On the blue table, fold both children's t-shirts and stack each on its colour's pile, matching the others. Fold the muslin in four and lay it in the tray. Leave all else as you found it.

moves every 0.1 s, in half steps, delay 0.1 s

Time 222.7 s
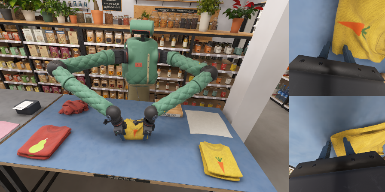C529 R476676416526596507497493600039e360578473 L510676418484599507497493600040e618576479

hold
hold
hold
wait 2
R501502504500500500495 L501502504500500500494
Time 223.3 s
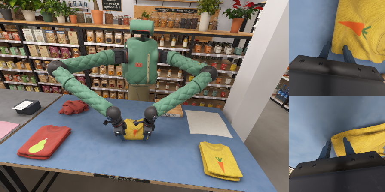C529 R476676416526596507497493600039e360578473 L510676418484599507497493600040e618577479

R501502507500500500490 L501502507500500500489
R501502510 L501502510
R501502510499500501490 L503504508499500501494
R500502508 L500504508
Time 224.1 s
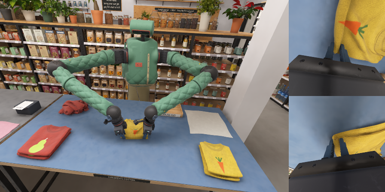C529 R476676418526596508497493600014e360578473 L510676420484598507497493600014e619576479

R501504510500500500493 L501506510500500500493
R502504513500500500493 L502506513500500500493
R500504514 L502506516500500500495
hold
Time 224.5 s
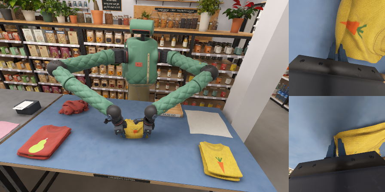C529 R476676419526596507497493600008e359578474 L510676421484598506497493600009e619575479

L501506510
hold
hold
hold
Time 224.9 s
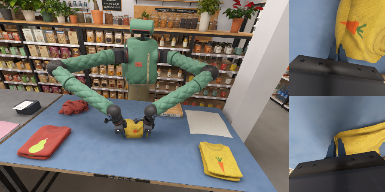C529 R476676420526596507497493600008e359578474 L510676422484598506497493600008e619575480

R503502503 L501502501
R501496499501500501500 L503498497
R503488491 L504490490503500500500
R506480483503500500500 L504482482
R507472476504502501500 L507472473506500500500
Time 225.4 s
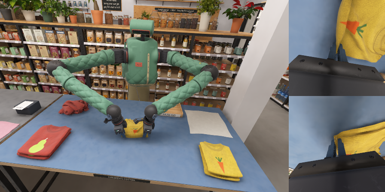C529 R477675418526596508497492600008e360578473 L510675420484598508497492600007e619575479

R511464472506502500500 L512464467506502500500
R517460472506502500500e518504484 L518460467506502500500e483498492
R520460472507502501500e518510484 L522460469506502500500e483498492
R527462476507502501500e546490470 L525460469507504499500e484504493
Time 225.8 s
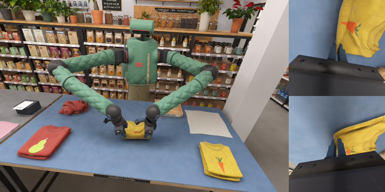C529 R479668412526596512499488599008e363577471 L513668413484598512498488599007e618573479

R534462477508504500500e552482467 L532462470508504500500e487508493
R541460476508504500500 L539462471508504500500e490502496
R544466478508504500500 L545466474508504500500
R548466483507504501500 L548466477508504500500
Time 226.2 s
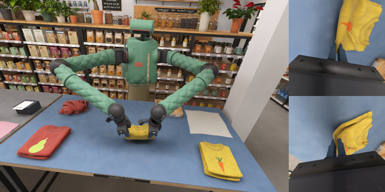C529 R486661406526595518501481598008e372573465 L520660406485597518501482598007e618571479

R549466484506506500500 L549468478508504500500
R551470488506504500500 L549470484506504500500
R549474493506504500500 L549474490504504499500e500504500
R549476495 L551476491504504499500e501504501
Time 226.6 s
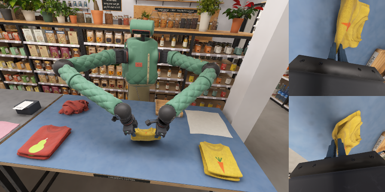C529 R497655403527594522504476597008e381572460 L530654401485596524504477597007e622570481

R549476495501504499500 L551478491e499502499
R551478494 L552480490503502500500
R554480497501502501500e558502476 L552478490
R557480497501502501500e565496474 L557480491501504499500
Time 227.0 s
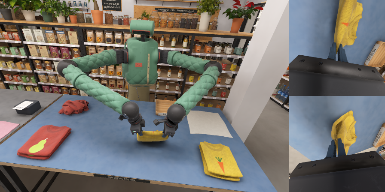C529 R508650401528593522506475597008e390570457 L541650399486595526506474596007e626568483

R559482497 L558482495
R558486498501504499500 L557486497503504500500
R558482498 L559482494
R557486500 L559486497
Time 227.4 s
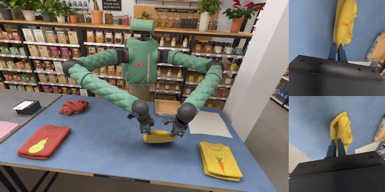C529 R519647400528593523508474596008e397569454 L552647397487595527508474596007e629567485

R557488500501502501500 L557488500501502499500e504510501
R548490500 L547492501e499508499
R540492503500502500500 L538492501500502500500e496508496
R524496501 L525494503500502500500
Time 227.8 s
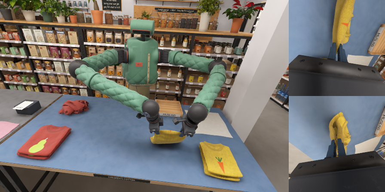C529 R531645399528593523510473596008e409569451 L565645396487595528509473596007e635566489

R514496503 L513494501
R504496501501502499500 L504496501
hold
hold
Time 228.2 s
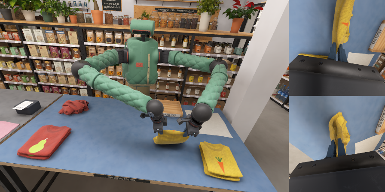C529 R534645399529593524511472595008e411569450 L568645396487595528510473596007e636566490

hold
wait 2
R496494501 L497496503
hold
R497496503
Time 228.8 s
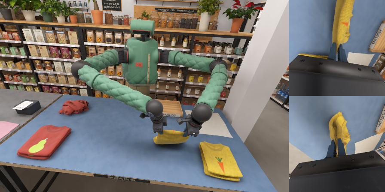C529 R534645399529593524511472596008e410569450 L567645396487595528510473596007e636566490

hold
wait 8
R500494506 L503494506
R504492510 L504492510
R511488517 L511488517
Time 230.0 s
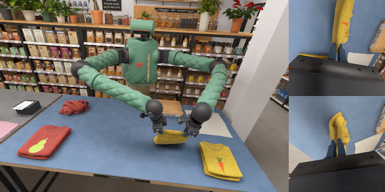C529 R534645400529593524511472595008e410569450 L568645397487595528510473596007e637566491

R519486524 L519484521501502499500
R527482529e524500496 L529480528
R534480534499502499500e532494493 L534480534501502499500
R543478536 L540480534
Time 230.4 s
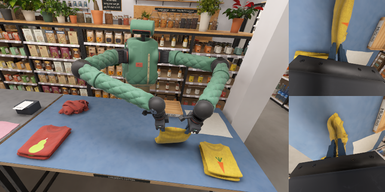C529 R539642405529593523511473596008e412566450 L573642401488595529511473596007e643564495

R547480532500502497500 L545482531501502499500e520500517
R547484527 L548484525e516500513
R548488522501502499500 L550486521501502499500e514504511
R554488519501502499500 L552488518e514506511
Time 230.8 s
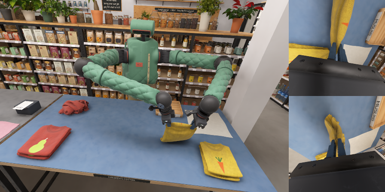C529 R549639411530593523512473595008e419564449 L583639407489595529512472595007e651562502

R555490515 L555490518503502497500e511508508
R557490514501500496500 L558490515e510510507
R557494511 L558492509501502496500e507508507
R557496505503502497500 L557494505e504508504
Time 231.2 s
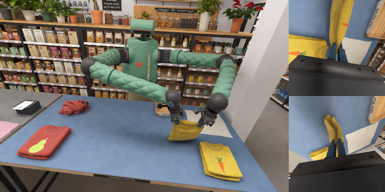C529 R562637414532592524512471595008e429564448 L595637410491595530512471595007e656561507

R557494500 L555496501e500510497
R555496498500500497500 L558496498503500497500e497514494
R558496498500500497500 L559496497501500496500e496512493
R558498495500502497500 L558496495e494510492
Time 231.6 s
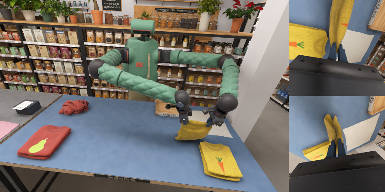C529 R575637414533591524512470595008e441566447 L608637410492595531512470595007e659561510

R558498495500502497500 L557496494500502497500
R557498494501500496500 L557496494501502496500
R558498492 L558498492
R559498488499502499500 L561498490500500497500
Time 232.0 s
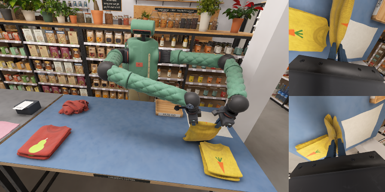C529 R587638412535590525512469594008e450568447 L620637409494595531512470594007e660561512

R562496485 L561498487e486512483
R555498481496500499500 L555498481499500499500e480514478
R542500477 L544500476497500500500e476518473
R525504469494500500500 L527504467494500500500e469522463
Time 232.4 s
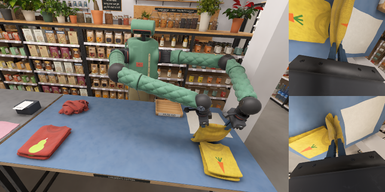C529 R601638408535590524512471595008e468571449 L634638404495595531512470595007e660563511

R510506462492500503500 L511506460492500500500e466524463
R501508462492500503500 L500508463492500503500e466530461
R500506466493500501500 L498508467493500501500e464526462
R497506477493500501500 L500504477496500501500
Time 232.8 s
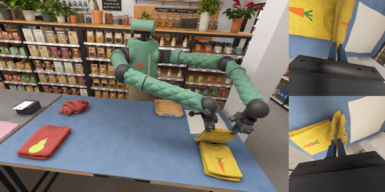C529 R604640401534592520512475596008e473572451 L637640397493596526512475596007e658565508

R497500486 L497500486497500500500
R497496494 L497498494497500500500
R497496500
hold
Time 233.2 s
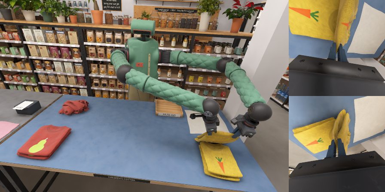C529 R604641397533593517512478597008e475572451 L637641393493597523512478597007e656566506

hold
hold
R497498497499500501500 L497498497
R496502490 L496500490499500501500
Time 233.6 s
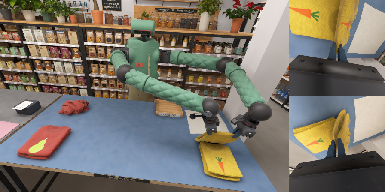C529 R604642396533593517512478597008e476572451 L637641393492597523512478597007e655566506

R494506477496500501500 L494506477494500503500
R493510468492500503500 L493510468492500503500
R491514463490500504500 L491514463492500503500
R490516462492500503500 L491516463492500503500
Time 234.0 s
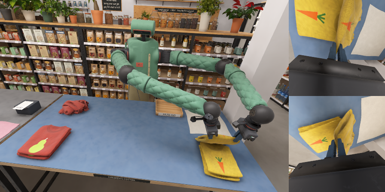C529 R603645390531594513512483598008e479574452 L636644386490598519512483598007e652569502

R490516462492500503500 L493518462492500503500e447530454
R491518463490500504500 L491518463492500503500
R490520465489500503500 L490516462489500503500
R490522465489500503500 L493520465489500503500
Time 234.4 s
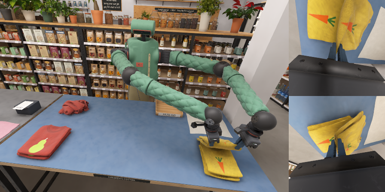C529 R602649381529596507512489599008e484577454 L635649377487598512512489599007e646572497

R490522465489500503500 L491522463489500503500
R491522466490500504500 L491524466490500501500
R490524468490500504500 L493526468490500501500
R491528472489500503500 L493528470489500503500
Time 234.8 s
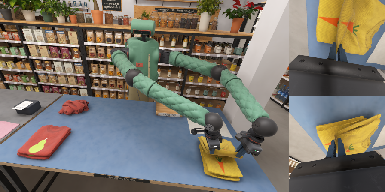C529 R601655373526597500512496599008e490581456 L634655369485599506513496599007e641578493

R488528475487502502500 L493526473487500502500
R491524480489500500500 L493526476489500500500
R494516486492500500500 L496518484492500500500
R494510494493500501500 L496510493493500501500
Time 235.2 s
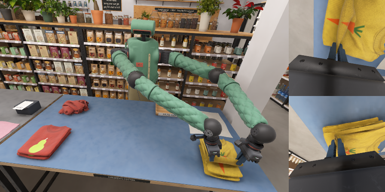C529 R600661367525597494512503599008e492583457 L633661363484599499513503599007e638582491

R496502501
hold
hold
hold
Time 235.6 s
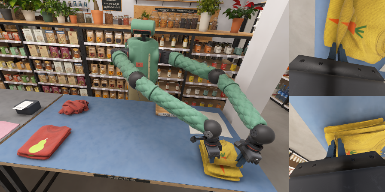C529 R600662367525597492512505599008e493585457 L633662363483599497512505599007e638583491

hold
hold
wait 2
R493498501 L497498500497500500500
R493502499497500500500 L497502497
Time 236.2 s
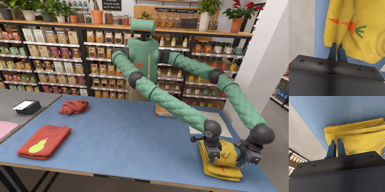C529 R600663366525597492512505599008e493585457 L633663362483599497512506599007e638584491

R494504497494500500500 L497504494496500499500
R494502494 L496504493494500500500
R494502494496500501500 L496504493
R496502499497500500508 L497504494497500500510
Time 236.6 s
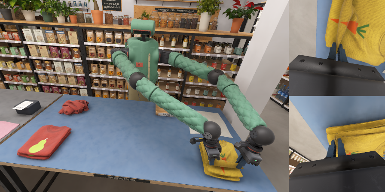C529 R599664364525596490512507599008e494586458 L633664361483598495512507599007e638585490

R493500499 L496500493497500500509
R491498497497500500518 L496498493497500500519
R494496497 L493500493
R493494499 L494496494
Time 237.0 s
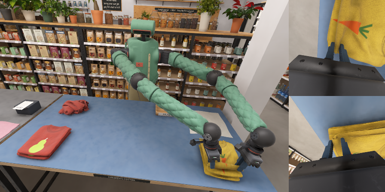C529 R599665362524596489512509599026e497588459 L632665359483598494512508599020e634586488

hold
Re554542531
L497496503499500499497
Re553546529 L497496503499500499490
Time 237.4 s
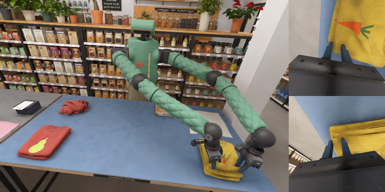C529 R599665361524596489512509599026e498590460 L632665358483598493512509599027e633586488

L496498504500500500497
Re553536529 L497496503500500500509
R493492507500500500510 L496496504500500500519
R496490507499500499500e564528532 L497496503
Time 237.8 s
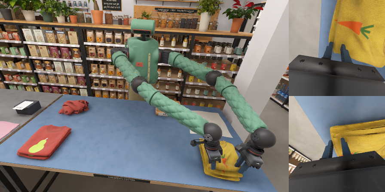C529 R599665361524596489512508599026e499595461 L632665358483598494512509599036e633586488

R497478503e558524535 L499496501
R490494507e564530538 L496496499
R486508514501500501510e567526538 L497496497499500499510
R487514518e560510533 L496496496
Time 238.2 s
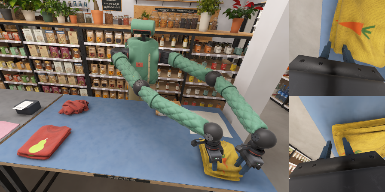C529 R599663360525596488512509599045e500601462 L632665357483598494512509599045e632587487

Re553486524 L497496497
L497496500500500500500
hold
hold
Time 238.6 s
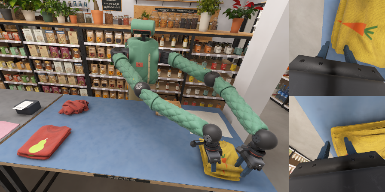C529 R598665361524596489512508599045e502605464 L632665355483598494513508599046e629587485

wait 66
L497496506
hold
hold
hold
hold
hold
R493488510 L497490506
R493478510 L497482506
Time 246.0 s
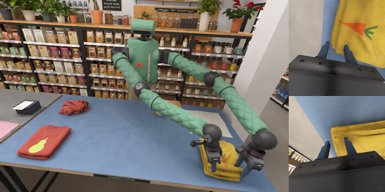C529 R598665361524596489512508599045e502605464 L632665355483598494513508599046e629587485

R493462513 L497470506
R493448516 L496458507e463496480
R487438516 L494446511
R483436520 L493438516
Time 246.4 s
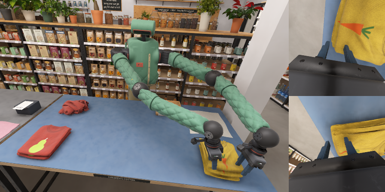C529 R598658362524596489512509599046e496606461 L632659356483598494513509599046e632582487

R470436524499502499500 L487440521
R462440530 L479442524
R454446533 L476446530499500499500
R454452536 L473448533e509478506
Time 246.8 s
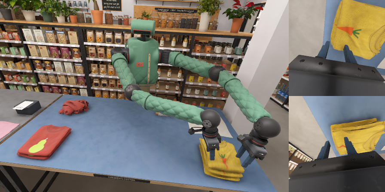C529 R592646367524596487513510599046e480609456 L629647360483598493513509599046e641574492

R455458537501498499500 L473456536500498500500
R456464539501496499500 L473460536
R455468540501496499500e462522499 L475466540500496500500
R456470541500496500500 L475468543500496500500
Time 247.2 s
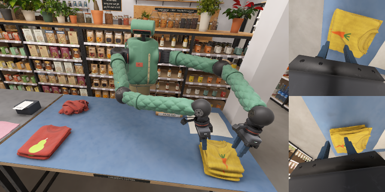C529 R584638373525596488512510599046e469613454 L624639366484598492512510599046e646569497

R455472546500494500500 L475470545500496500500
R454474547501494499500 L475470545501494501500
R452476548503494500500 L474474550501494501500e513492513
R454478550501494501500 L472476551500494500500
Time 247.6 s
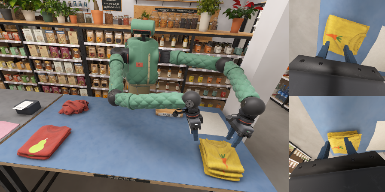C529 R573632384526596488508510599046e454618453 L618633376484598492507509599046e656563506

R452482554500494500500 L474478553500494500500
R452484557500494500500e460526506 L472482557501494501500
R457488550 L476486553
R464494543503496500500 L479490544500496500500
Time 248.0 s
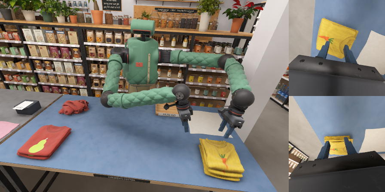C529 R563629395526596489504510599046e442623454 L613629388484598491503510600046e662560514

R473496530 L483494531e500500500
R482498519 L489496520
R492498511500498500500 L494496511
hold
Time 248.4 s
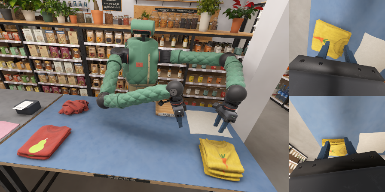C529 R558629401526596490502510600046e438625455 L610629393485598491501510600046e664559517

hold
hold
hold
hold
L496494501
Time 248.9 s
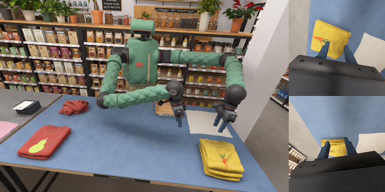C529 R558629401526596490502510600046e438625455 L610629394484598491501510600046e665559517

hold
hold
hold
B500496497
B498486489
